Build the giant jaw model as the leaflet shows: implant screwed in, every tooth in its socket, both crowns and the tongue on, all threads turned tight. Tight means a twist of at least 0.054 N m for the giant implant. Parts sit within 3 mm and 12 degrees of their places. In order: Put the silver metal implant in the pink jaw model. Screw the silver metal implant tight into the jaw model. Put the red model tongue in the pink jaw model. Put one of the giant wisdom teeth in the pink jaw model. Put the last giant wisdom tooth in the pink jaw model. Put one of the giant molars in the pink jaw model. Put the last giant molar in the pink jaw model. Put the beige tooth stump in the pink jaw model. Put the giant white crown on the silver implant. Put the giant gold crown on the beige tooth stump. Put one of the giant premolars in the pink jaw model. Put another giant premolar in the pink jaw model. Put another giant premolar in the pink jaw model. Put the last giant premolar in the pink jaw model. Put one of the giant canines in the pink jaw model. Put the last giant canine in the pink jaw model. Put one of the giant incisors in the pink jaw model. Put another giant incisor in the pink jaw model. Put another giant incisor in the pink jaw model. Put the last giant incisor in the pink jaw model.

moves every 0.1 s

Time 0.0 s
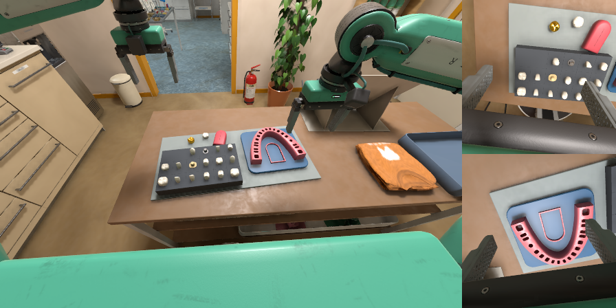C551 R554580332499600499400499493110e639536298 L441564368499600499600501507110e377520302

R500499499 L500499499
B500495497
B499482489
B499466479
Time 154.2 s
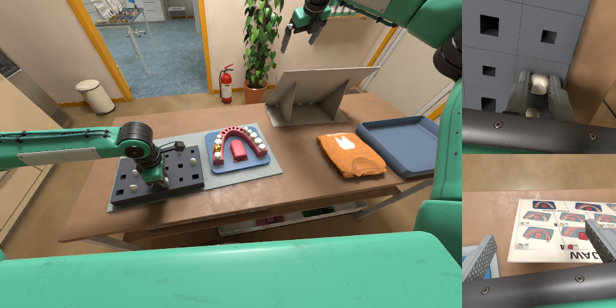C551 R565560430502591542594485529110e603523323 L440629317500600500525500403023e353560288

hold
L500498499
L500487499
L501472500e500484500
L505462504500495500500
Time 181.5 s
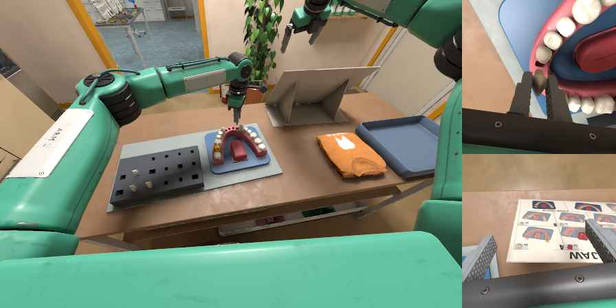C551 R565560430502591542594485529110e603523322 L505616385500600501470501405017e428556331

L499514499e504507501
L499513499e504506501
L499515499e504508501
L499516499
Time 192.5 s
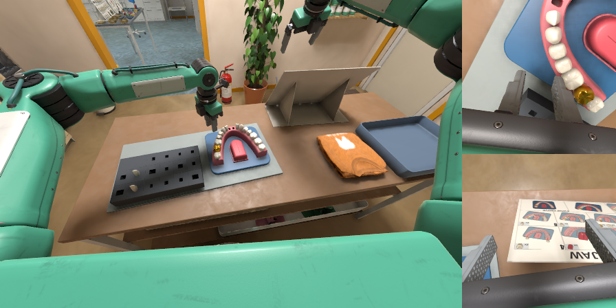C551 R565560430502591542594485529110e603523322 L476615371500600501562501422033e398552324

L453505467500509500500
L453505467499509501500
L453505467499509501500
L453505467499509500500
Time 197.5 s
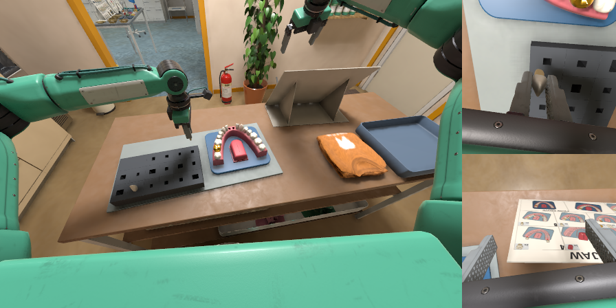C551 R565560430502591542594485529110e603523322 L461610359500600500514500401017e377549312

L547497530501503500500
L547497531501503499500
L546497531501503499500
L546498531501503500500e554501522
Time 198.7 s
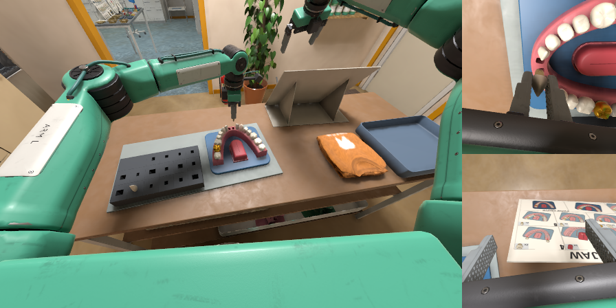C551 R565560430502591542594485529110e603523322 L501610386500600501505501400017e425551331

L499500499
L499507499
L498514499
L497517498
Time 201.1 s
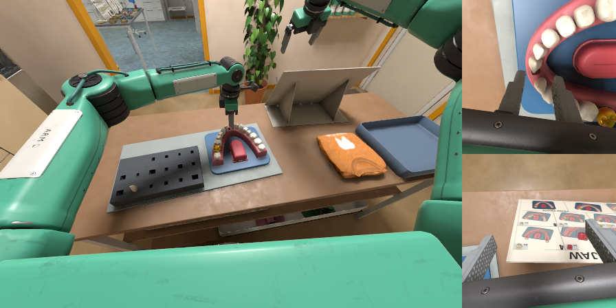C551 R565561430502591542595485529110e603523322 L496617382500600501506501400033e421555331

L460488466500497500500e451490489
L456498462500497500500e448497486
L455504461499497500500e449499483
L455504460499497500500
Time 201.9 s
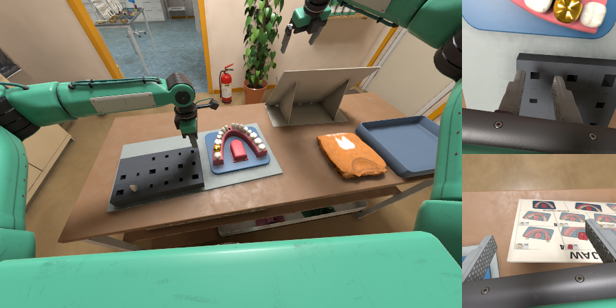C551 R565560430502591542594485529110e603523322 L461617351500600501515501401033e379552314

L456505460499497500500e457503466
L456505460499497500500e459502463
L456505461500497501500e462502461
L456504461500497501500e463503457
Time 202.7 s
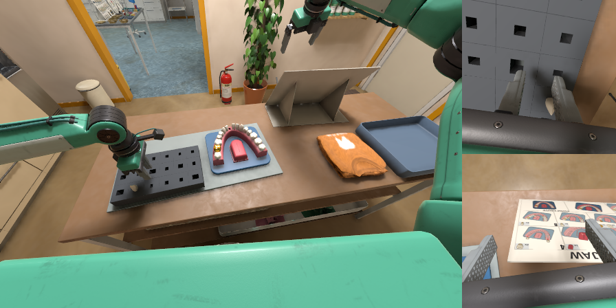C551 R565560430502591542594485529110e603523323 L425621319500600501523501403033e346556275

L464503467
L473502475499498501500
L485501486499499501500
hold
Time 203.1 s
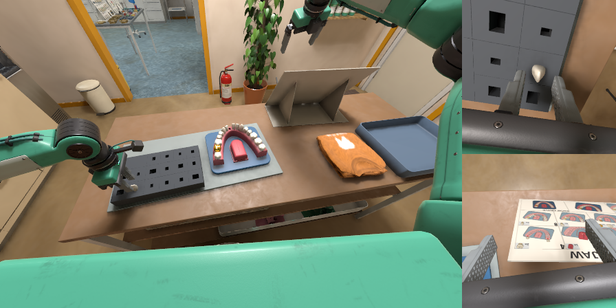C551 R565560430502591542594485529110e603523323 L415622311500600501525501403033e340558257

hold
hold
L501509499
L501518500
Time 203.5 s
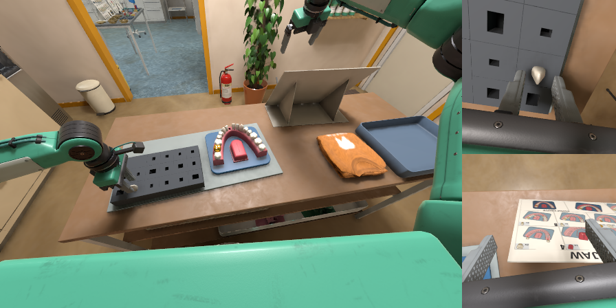C551 R565560430502591542594485529110e603523323 L415624311500600500525500403033e340559257

L500519500
L500514500
L501508499e500500504
Le501498503
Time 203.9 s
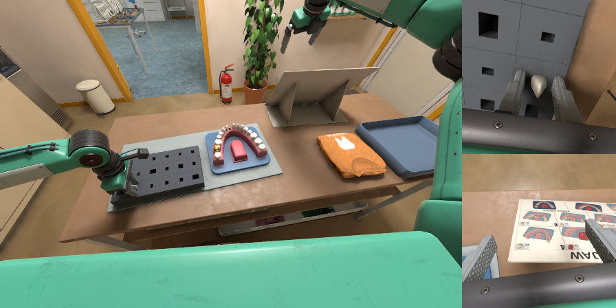C551 R565561430502591542594485529110e603523323 L415630311500600500525500403033e340561258

hold
hold
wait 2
L501499500
hold
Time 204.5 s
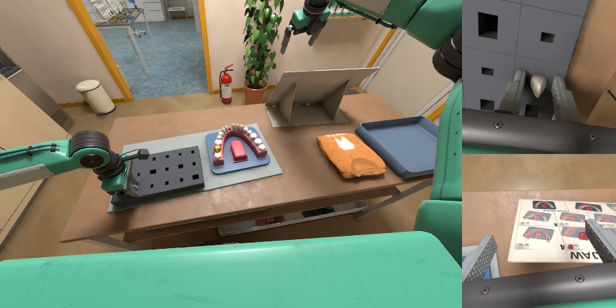C551 R565561430502591542594485529110e603523323 L415630311500600500525500403033e340560258

L501499500
hold
hold
L500499499500500500467
hold
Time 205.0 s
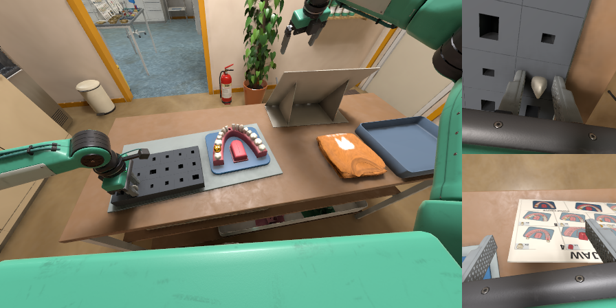C551 R565561430502591542594485529110e603523323 L415630311500600500525500403026e340560259

hold
hold
L501490499
L501474499
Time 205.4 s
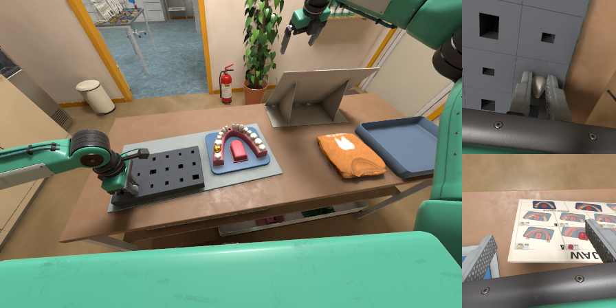C551 R565561430502591542594485529110e603523323 L415629311500600500525500403017e340560258

L505462503
L513457510500499500500
L524465520500498500500e514483538
L535481531500497500500
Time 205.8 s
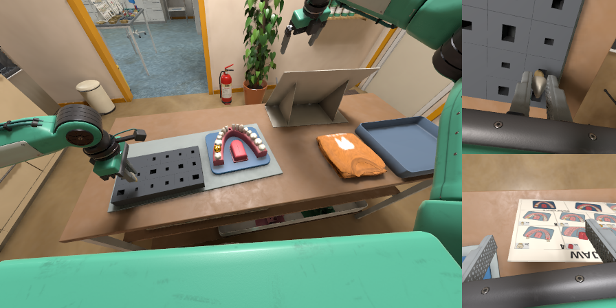C551 R565561430502591542594484529110e603523323 L420613316500600501526501404017e342555266

L542493537500497500500
L544497538500497500500
L543497537501497500500
L543497538501497500500e538494551
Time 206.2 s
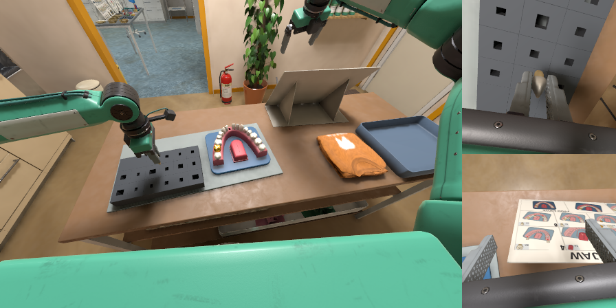C551 R565561430502591542594485529110e603523323 L438611331499600500531500405017e355551290

L543498538501497499500e540493546
L543498538500497499500
L543498538500497500500
L542497538501497500500
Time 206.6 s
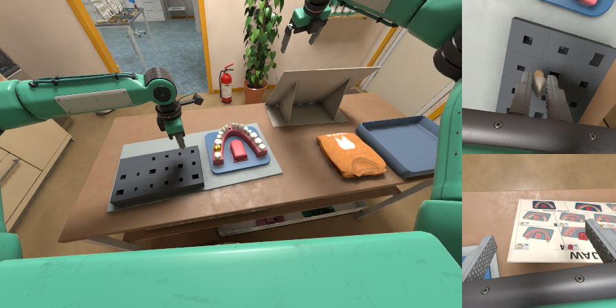C551 R565560430502591542594485529110e603523322 L456610348499600499535500406017e372548308

L542497538501497499500
L542497538501497499500e547500530
L542498538501497500500e549498527
L542498539501497500500
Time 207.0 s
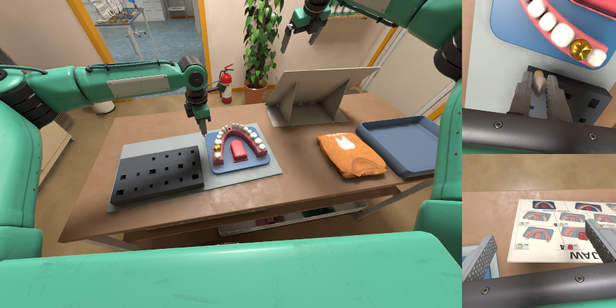C551 R565560430502591542594485529110e603523322 L474610364499600499539500408017e392548321

L542498539
L542498539502497499500
L538500535
L530501529501498500500e545504511
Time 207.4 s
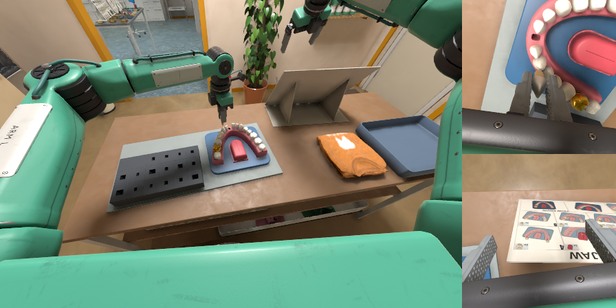C551 R565560430502591542594485529110e603523322 L491609380500600500543500409017e413549329

L519501519e531502506
L508500508501499500500
hold
hold
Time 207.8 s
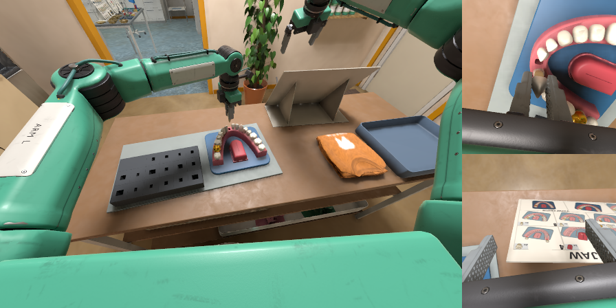C551 R565561430502591542594485529110e603523322 L496610385499600500544501410017e421550330

hold
hold
L499500500
L498500499
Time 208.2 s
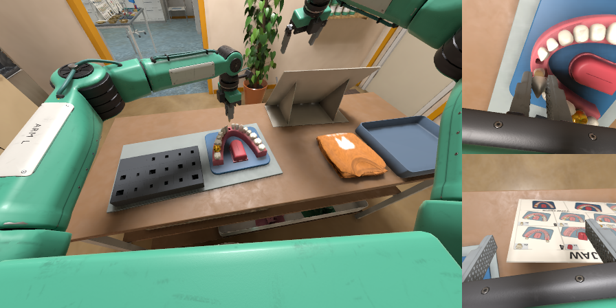C551 R565561430502591542594485529110e603523322 L496610385500600500544501410017e421550330

hold
L498499499
hold
hold
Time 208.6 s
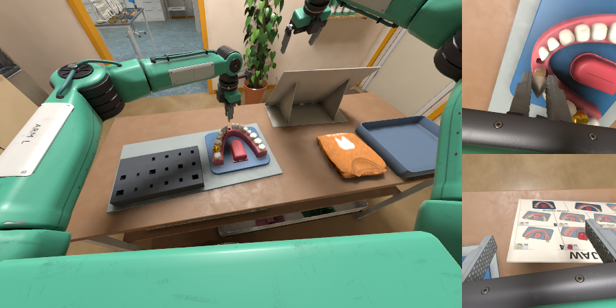C551 R565561430502591542594485529110e603523322 L496610385500600500544501410017e421550330

L499514499
L499528499
L500527499
L500516499
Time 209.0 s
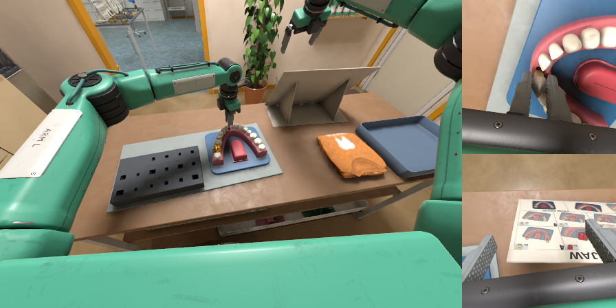C551 R565561430502591542594485529110e603523322 L496620385499600500544500410017e421555330

L499514499
L499516499
L498515500e504506501
L498513501e502506500
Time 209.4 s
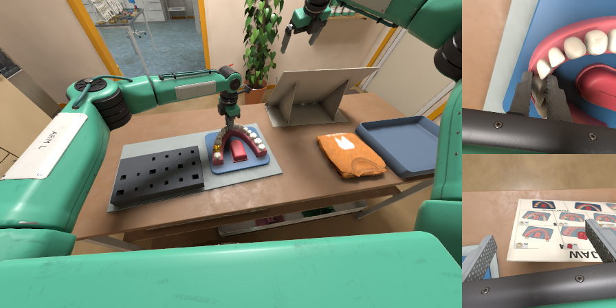C551 R565560430502591542594485529110e603523323 L496625385500600500543500410017e421558331

L499508501e502506500
Le502502500
hold
hold
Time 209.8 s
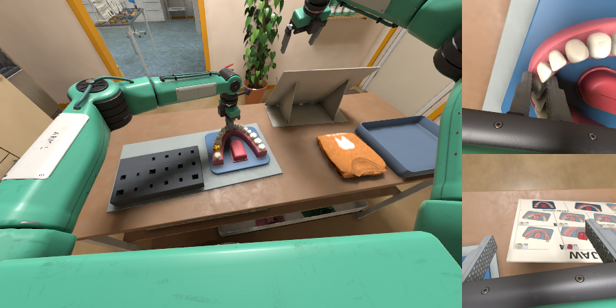C551 R565560430502591542594485529110e603523323 L496627385500600500544500410017e422558331

L499499499500500500500
hold
hold
hold
L499499499
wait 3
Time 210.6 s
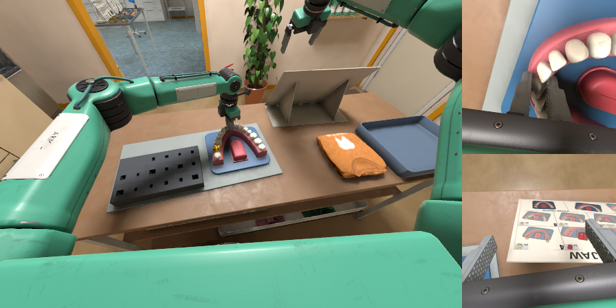C551 R565561430502591542594485529110e603523322 L496627385500600500544500410017e421558331

L499499499500500500522
hold
hold
hold
hold
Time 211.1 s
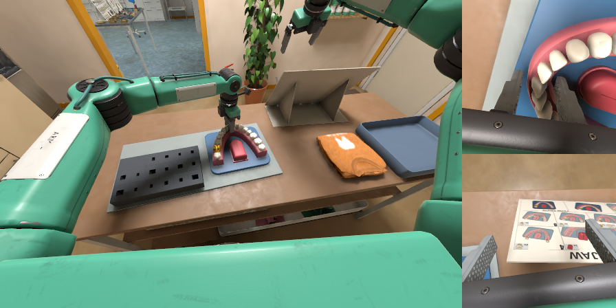C551 R565561430502591542594485529110e603523322 L496627385500600500544500410039e422558331

L499491499501500500500
L499479500
L498465498
L497455493
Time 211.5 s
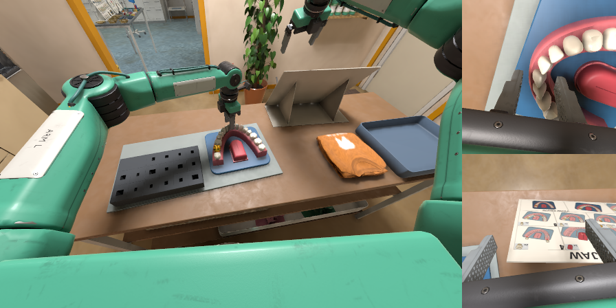C551 R565561430502591542594485529110e603523322 L496619385500600500544501410039e421555330

L495450487e492472496
L494450481
L493452476
L491455472
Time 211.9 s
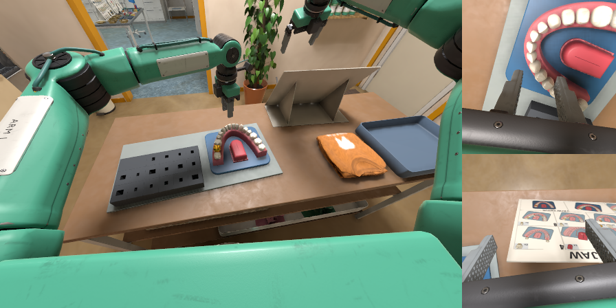C551 R565560430502591542594485529110e603523322 L494599378500600501544501410039e415543328

L491460473
L492467478
L496478485e494487495
L498491493e499494498
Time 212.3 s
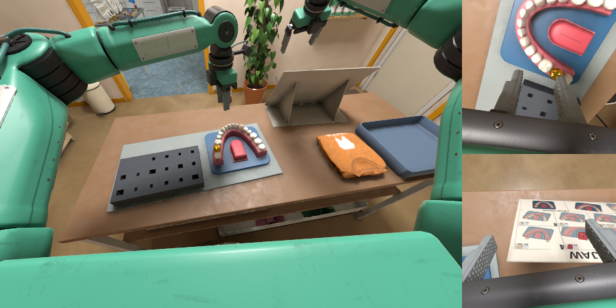C551 R565560430502591542594485529110e603523322 L491585370500600501544501410039e410536325

hold
hold
hold
hold
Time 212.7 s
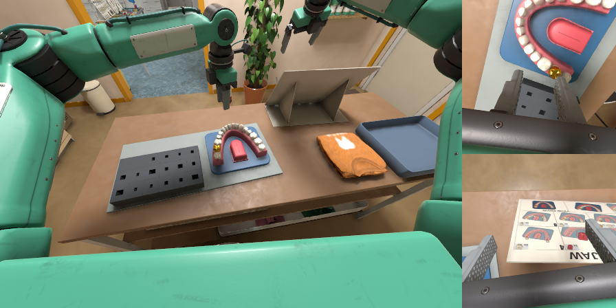C551 R565560430502591542594485529110e603523322 L491585369500600500544501410039e410535325

hold
hold
hold
hold
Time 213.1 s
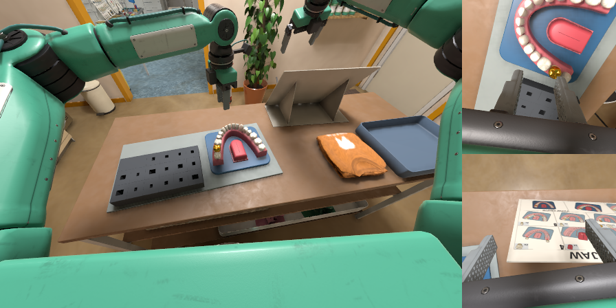C551 R565560430502591542594485529110e603523322 L491585369500600500544501410039e410535325

hold
hold
hold
hold
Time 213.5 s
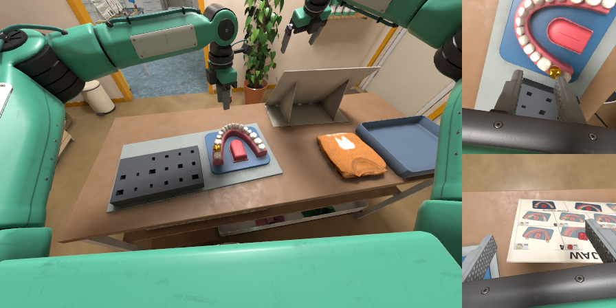C551 R565560430502591542594485529110e603523322 L491585369500600500544501410039e410535325

done
